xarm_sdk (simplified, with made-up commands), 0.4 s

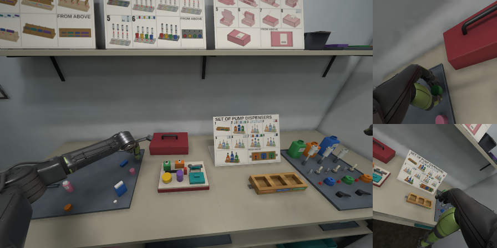R 333 -334 464, -1 0 -100, 100 0 -1, 96, tips 15 -12 123, 21 106 124, 4 106 125, -13 107 122, -28 104 102. L 587 387 79, 1 0 -100, -87 -50 -1, 19, tips 15 -30 124, 24 -64 126, 6 -65 125, -10 -41 57, -22 -41 52. Base. Head 10 30. Camera 111 16 606, 85 15 -51, 17 -99 0
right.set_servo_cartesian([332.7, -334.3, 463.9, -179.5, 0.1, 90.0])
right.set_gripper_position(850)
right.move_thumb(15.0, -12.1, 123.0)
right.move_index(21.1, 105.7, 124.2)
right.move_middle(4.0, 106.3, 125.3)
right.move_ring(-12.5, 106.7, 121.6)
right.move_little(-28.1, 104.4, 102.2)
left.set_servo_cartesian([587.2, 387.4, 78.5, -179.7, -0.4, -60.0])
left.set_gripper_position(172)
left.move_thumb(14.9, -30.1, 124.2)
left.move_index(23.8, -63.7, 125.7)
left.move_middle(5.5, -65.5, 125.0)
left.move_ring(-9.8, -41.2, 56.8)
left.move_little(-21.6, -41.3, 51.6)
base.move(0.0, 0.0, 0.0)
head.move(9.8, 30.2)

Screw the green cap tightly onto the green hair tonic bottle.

right.set_servo_cartesian([333.4, -335.4, 463.5, -179.5, 0.1, 90.0])
right.move_thumb(14.9, -12.0, 123.1)
right.move_index(21.1, 105.6, 124.3)
right.move_ring(-12.6, 106.7, 121.6)
left.set_servo_cartesian([576.9, 279.5, 102.9, -180.1, -0.3, -45.0])
left.set_gripper_position(37)
left.move_thumb(16.9, -58.1, 113.2)
left.move_index(21.8, -49.7, 120.7)
left.move_middle(5.7, -51.4, 119.2)
left.move_ring(-10.2, -43.6, 55.4)
left.move_little(-21.2, -41.1, 51.9)
base.move(-0.1, 0.1, 0.0)
